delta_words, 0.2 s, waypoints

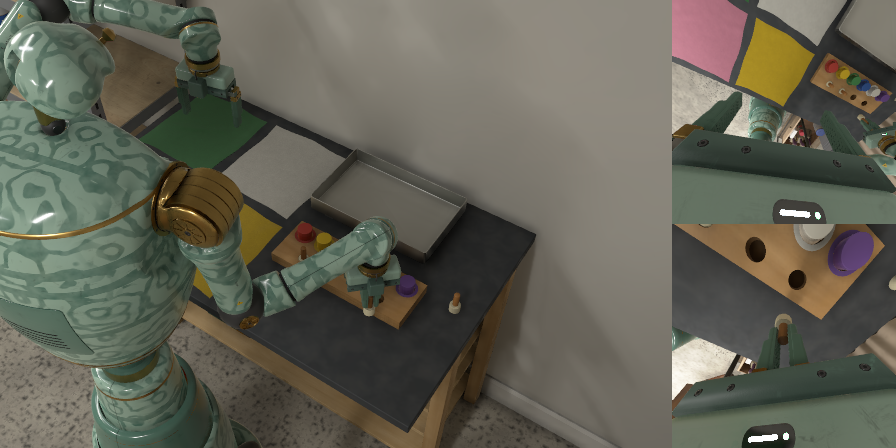R 74 1314 947, -1 100 0, 98 1 19, 12. L -264 1024 1224, 0 100 0, 94 0 -35, 110. Base. Camera 1413, 0 75 66, 100 0 0

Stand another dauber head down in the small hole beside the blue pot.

R left 23 up 1 away 61 cw 8 close 6 L right 0 B500500500
